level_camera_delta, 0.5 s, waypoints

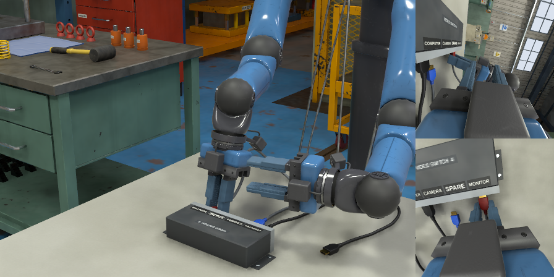R 11 565 1179, -17 97 -19, -77 -1 63, 19. L 81 465 1105, -90 0 43, 0 -100 0, 40. Camera 594, 0 33 94, 100 1 0

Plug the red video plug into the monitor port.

R496499495499500501481 L499501499500500500500
